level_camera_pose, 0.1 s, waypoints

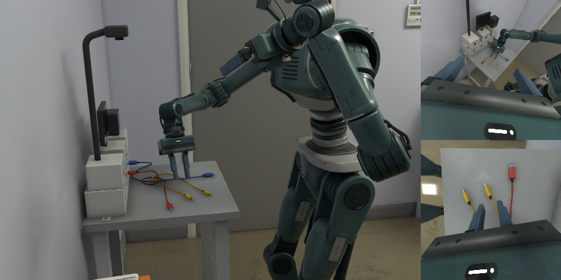R -104 509 1291, 15 92 -37, -91 -1 -40, 28. L 74 129 984, -57 50 65, 74 -3 67, 110. Base. Camera 576, -1 29 96, 100 2 0
R474627573515592463409499460028 L519532496443550565574497567110 B500500500

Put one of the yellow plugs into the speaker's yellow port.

R478634567519592465413499450028 B501501500
